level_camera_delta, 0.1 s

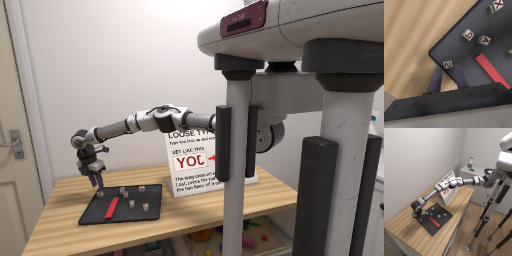R -427 491 969, 10 98 19, 90 0 -44, 30. Base. Camera 1358, -1 25 97, 100 3 0

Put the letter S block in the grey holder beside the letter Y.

R499502501500500501500 B500500500
